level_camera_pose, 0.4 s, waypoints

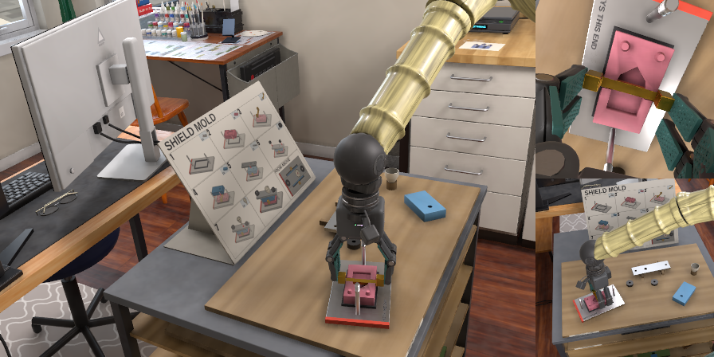R 120 639 845, 1 100 1, -97 0 22, 83. Camera 698, -4 46 89, 100 9 0
R530660461501600501403500522083

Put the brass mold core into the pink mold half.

R530660461501600501403500522098
